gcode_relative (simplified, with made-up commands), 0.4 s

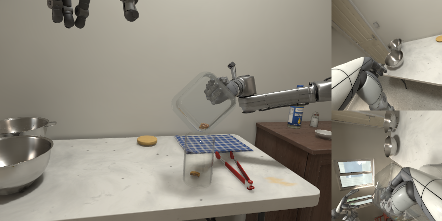R 530 -333 344, -28 89 36, 70 45 -56, 0, tips 17 38 134, 25 55 136, 6 52 135, -11 51 131. L 528 107 470, 0 0 -100, -100 0 0, 104, tips 9 10 133, 25 -112 135, 6 -113 135, -11 -113 131. Camera 265 336 414, 54 -81 -22, -83 -56 3

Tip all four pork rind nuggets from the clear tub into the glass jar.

T1 G91 G1 X12.0 Y-19.6 Z-1.8 A7.7 B4.5 C0.3 S0.0
T1 M100 (thumb) -0.9 -0.4 0.0
T2 G91 G1 X0.2 Y-0.3 Z0.0
